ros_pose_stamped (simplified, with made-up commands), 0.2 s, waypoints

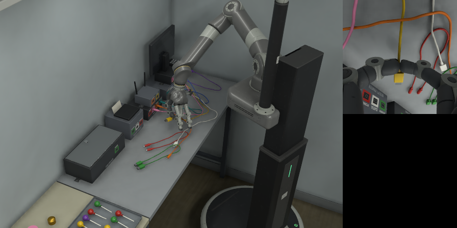R 454 220 64, -4 23 -97, -99 12 7, 0, tips 0 -13 158, 30 107 170, 0 9 160, -30 108 169. Base. Camera -971 1521 1523, 60 -54 -60, -66 -75 1
pose: {position: {x: 0.4544, y: 0.2198, z: 0.0642}, orientation: {x: -0.657, y: 0.745, z: 0.100, w: 0.062}}
gripper: {position: 0.0000}
thumb: {thumb_x: 0.0000, thumb_y: -0.0126, thumb_z: 0.1576}
index: {index_x: 0.0303, index_y: 0.1074, index_z: 0.1698}
middle: {middle_x: 0.0000, middle_y: 0.0089, middle_z: 0.1602}
ring: {ring_x: -0.0303, ring_y: 0.1079, ring_z: 0.1694}
base: {forward: 0.0000, left: 0.0000, turn_left: 0.000}

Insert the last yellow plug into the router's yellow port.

pose: {position: {x: 0.4813, y: 0.2019, z: 0.0829}, orientation: {x: -0.538, y: 0.834, z: 0.094, w: 0.085}}
thumb: {thumb_x: 0.0000, thumb_y: -0.0096, thumb_z: 0.1566}
index: {index_x: 0.0303, index_y: 0.1044, index_z: 0.1713}
middle: {middle_x: 0.0000, middle_y: 0.0039, middle_z: 0.1582}
ring: {ring_x: -0.0303, ring_y: 0.1044, ring_z: 0.1714}
